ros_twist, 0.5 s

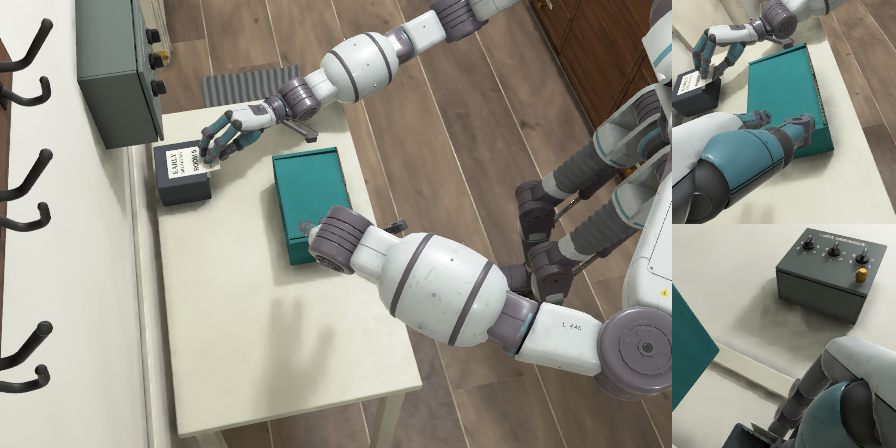R 915 -20 82, 74 47 -47, 40 25 88, 1, tips 22 47 154, 30 68 156, 6 68 155. L 646 343 171, -19 20 -96, -42 87 26, 57, tips 88 -108 106, 46 -178 119, 8 -194 121. Base. Camera 713 953 1331, -4 -53 -85, -100 6 1

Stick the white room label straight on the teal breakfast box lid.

right_twist: {linear: {x: -0.006, y: -0.001, z: 0.047}, angular: {x: 0.00, y: 0.00, z: 0.00}}
right_gripper: {position: 0.000}
right_thumb: {thumb_x: 0.002, thumb_y: 0.018, thumb_z: -0.006}
right_index: {index_x: -0.001, index_y: -0.014, index_z: -0.006}
right_middle: {middle_x: 0.000, middle_y: -0.001, middle_z: -0.001}
left_twist: {linear: {x: 0.000, y: 0.000, z: 0.000}, angular: {x: 0.00, y: 0.00, z: 0.00}}
left_gripper: {position: 0.058}
left_thumb: {thumb_x: 0.000, thumb_y: 0.000, thumb_z: 0.000}
left_index: {index_x: 0.000, index_y: 0.000, index_z: 0.000}
left_middle: {middle_x: 0.000, middle_y: 0.000, middle_z: 0.000}
cmd_vel: {linear: {x: 0.000, y: 0.000}, angular: {z: 0.000}}
